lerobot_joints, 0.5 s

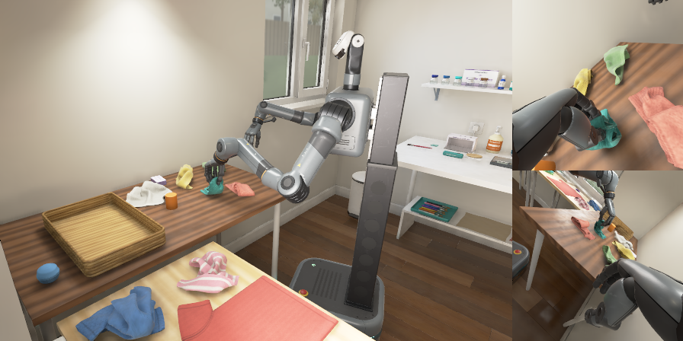R joints 29 49 -15 87 86 -84 -57, 584 -283 841, 0 1 -100, 22 98 1, 40, tips 17 18 124, 26 76 124, 6 75 125, -15 75 121. L joints 13 39 -22 112 37 -68 9, 568 201 810, 0 0 -100, -89 46 0, 6, tips 17 -37 123, 25 -59 124, 6 -59 124, -13 -54 121. Torso joints 607. Base. Camera -83 1379 1378, 34 -87 -36, -93 -37 2
{"right_j1.pos": 29.4, "right_j2.pos": 48.5, "right_j3.pos": -15.5, "right_j4.pos": 87.5, "right_j5.pos": 86.2, "right_j6.pos": -84.5, "right_j7.pos": -57.4, "right_grip.pos": 42, "right_thumb_x.pos": 16.7, "right_thumb_y.pos": 18.4, "right_thumb_z.pos": 123.6, "right_index_x.pos": 26.1, "right_index_y.pos": 75.5, "right_index_z.pos": 124.5, "right_middle_x.pos": 5.6, "right_middle_y.pos": 74.9, "right_middle_z.pos": 124.6, "right_ring_x.pos": -15.1, "right_ring_y.pos": 75.4, "right_ring_z.pos": 120.9, "left_j1.pos": 13.0, "left_j2.pos": 38.6, "left_j3.pos": -21.7, "left_j4.pos": 112.3, "left_j5.pos": 37.1, "left_j6.pos": -68.3, "left_j7.pos": 8.5, "left_grip.pos": 6, "left_thumb_x.pos": 16.8, "left_thumb_y.pos": -36.6, "left_thumb_z.pos": 122.9, "left_index_x.pos": 24.6, "left_index_y.pos": -58.7, "left_index_z.pos": 124.2, "left_middle_x.pos": 5.6, "left_middle_y.pos": -59.5, "left_middle_z.pos": 124.1, "left_ring_x.pos": -13.2, "left_ring_y.pos": -54.1, "left_ring_z.pos": 121.4, "t1.pos": 607.2, "forward.pos": 0.0, "left.pos": 0.0, "turn_left.pos": 0.0}

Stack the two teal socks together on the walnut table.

{"right_j1.pos": 29.4, "right_j2.pos": 48.5, "right_j3.pos": -15.4, "right_j4.pos": 87.5, "right_j5.pos": 86.3, "right_j6.pos": -84.5, "right_j7.pos": -57.4, "right_grip.pos": 42, "right_thumb_x.pos": 16.8, "right_thumb_y.pos": 18.2, "right_thumb_z.pos": 123.6, "right_index_x.pos": 26.1, "right_index_y.pos": 75.6, "right_index_z.pos": 124.4, "right_middle_x.pos": 5.6, "right_middle_y.pos": 74.8, "right_middle_z.pos": 124.6, "right_ring_x.pos": -14.9, "right_ring_y.pos": 75.5, "right_ring_z.pos": 120.8, "left_j1.pos": 33.7, "left_j2.pos": 34.1, "left_j3.pos": -29.8, "left_j4.pos": 93.5, "left_j5.pos": 43.6, "left_j6.pos": -88.1, "left_j7.pos": 11.5, "left_grip.pos": 0, "left_thumb_x.pos": 17.7, "left_thumb_y.pos": -45.2, "left_thumb_z.pos": 120.1, "left_index_x.pos": 23.6, "left_index_y.pos": -52.8, "left_index_z.pos": 122.1, "left_middle_x.pos": 5.6, "left_middle_y.pos": -55.8, "left_middle_z.pos": 122.6, "left_ring_x.pos": -13.4, "left_ring_y.pos": -54.4, "left_ring_z.pos": 121.4, "t1.pos": 607.2, "forward.pos": 0.0, "left.pos": 0.0, "turn_left.pos": 0.0}
